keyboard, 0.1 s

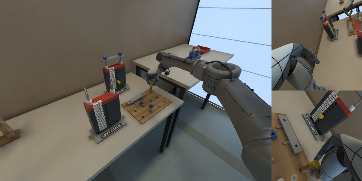R 120 480 742, 5 99 12, -95 1 33, 7, tips 16 34 134, 17 66 135, 7 47 76, -11 44 68. L -500 200 305, 1 100 -1, -24 -1 -97, 62, tips 12 -12 134, 26 -90 135, 7 -90 135, -11 -43 71. Base. Head -11 36. Camera 572, 0 59 81, 100 0 0

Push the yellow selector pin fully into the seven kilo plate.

R> r10 x7 L> x1
